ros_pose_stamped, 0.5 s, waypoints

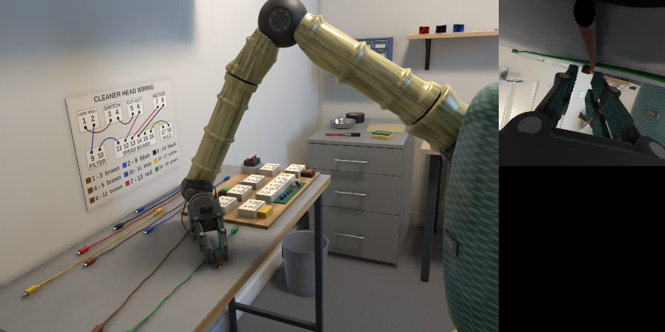R 664 -118 34, -33 89 -31, -94 -35 0, 23. Camera 500 701 499, 9 -95 -31, -100 -7 -6
pose: {position: {x: 0.6636, y: -0.1182, z: 0.0339}, orientation: {x: -0.664, y: 0.461, z: 0.484, w: 0.335}}
gripper: {position: 0.0230}

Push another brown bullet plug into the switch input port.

pose: {position: {x: 0.6634, y: -0.1184, z: 0.0261}, orientation: {x: -0.664, y: 0.464, z: 0.482, w: 0.335}}
gripper: {position: 0.0131}
